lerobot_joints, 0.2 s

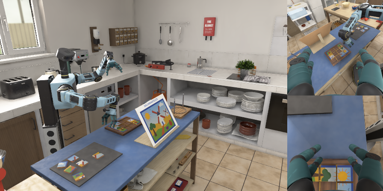R joints 87 51 -100 110 -89 103 107, 375 -249 80, -31 -28 -91, -68 74 0, 67, tips 19 -42 131, 19 42 131, -19 42 131, -19 -42 131. L joints 77 39 -31 100 -73 89 -115, 464 85 436, 15 -80 -57, -99 -9 -13, 112, tips 19 66 131, 19 -66 131, -19 -66 131, -19 66 131. Torso joints 726. Base. Camera 389 -1820 848, 17 93 -32, 98 -18 -2
{"right_j1.pos": 87.4, "right_j2.pos": 50.8, "right_j3.pos": -99.9, "right_j4.pos": 109.8, "right_j5.pos": -88.5, "right_j6.pos": 102.7, "right_j7.pos": 107.1, "right_grip.pos": 60, "right_thumb_x.pos": 18.6, "right_thumb_y.pos": -41.8, "right_thumb_z.pos": 130.8, "right_index_x.pos": 18.6, "right_index_y.pos": 41.6, "right_index_z.pos": 131.0, "right_middle_x.pos": -18.6, "right_middle_y.pos": 41.6, "right_middle_z.pos": 131.1, "right_ring_x.pos": -18.6, "right_ring_y.pos": -41.7, "right_ring_z.pos": 131.2, "left_j1.pos": 76.7, "left_j2.pos": 39.5, "left_j3.pos": -30.7, "left_j4.pos": 100.4, "left_j5.pos": -72.7, "left_j6.pos": 89.3, "left_j7.pos": -115.3, "left_grip.pos": 100, "left_thumb_x.pos": 18.6, "left_thumb_y.pos": 66.1, "left_thumb_z.pos": 131.0, "left_index_x.pos": 18.6, "left_index_y.pos": -66.2, "left_index_z.pos": 131.0, "left_middle_x.pos": -18.6, "left_middle_y.pos": -66.2, "left_middle_z.pos": 131.0, "left_ring_x.pos": -18.6, "left_ring_y.pos": 66.2, "left_ring_z.pos": 131.0, "t1.pos": 726.4, "forward.pos": 0.0, "left.pos": 0.0, "turn_left.pos": 0.0}

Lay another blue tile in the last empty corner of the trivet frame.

{"right_j1.pos": 88.3, "right_j2.pos": 65.6, "right_j3.pos": -101.5, "right_j4.pos": 119.5, "right_j5.pos": -92.8, "right_j6.pos": 103.6, "right_j7.pos": 100.2, "right_grip.pos": 60, "right_thumb_x.pos": 18.6, "right_thumb_y.pos": -41.4, "right_thumb_z.pos": 130.6, "right_index_x.pos": 18.6, "right_index_y.pos": 41.2, "right_index_z.pos": 130.8, "right_middle_x.pos": -18.6, "right_middle_y.pos": 41.8, "right_middle_z.pos": 130.8, "right_ring_x.pos": -18.6, "right_ring_y.pos": -41.8, "right_ring_z.pos": 131.1, "left_j1.pos": 76.7, "left_j2.pos": 39.5, "left_j3.pos": -30.7, "left_j4.pos": 100.3, "left_j5.pos": -72.8, "left_j6.pos": 89.3, "left_j7.pos": -115.3, "left_grip.pos": 100, "left_thumb_x.pos": 18.6, "left_thumb_y.pos": 66.1, "left_thumb_z.pos": 131.0, "left_index_x.pos": 18.6, "left_index_y.pos": -66.2, "left_index_z.pos": 131.0, "left_middle_x.pos": -18.6, "left_middle_y.pos": -66.2, "left_middle_z.pos": 131.0, "left_ring_x.pos": -18.6, "left_ring_y.pos": 66.2, "left_ring_z.pos": 131.0, "t1.pos": 726.4, "forward.pos": 0.1, "left.pos": -0.1, "turn_left.pos": 0.0}
